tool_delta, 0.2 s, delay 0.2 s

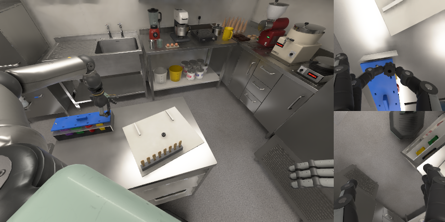R 414 387 82, 0 100 0, -90 0 43, 126, tips 0 -75 145, 23 74 147, 0 74 147, -23 74 147. L -358 593 534, -2 100 0, -2 0 -100, 21, tips 0 21 144, 23 -87 142, 0 -18 146, -23 -78 145. Base. Head 25 47. Camera 753, 0 74 68, 100 0 0

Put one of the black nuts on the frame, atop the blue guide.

R500500500 L468464505502500434486t500491497i500499499m500514495r500500500 B500500500 E499500
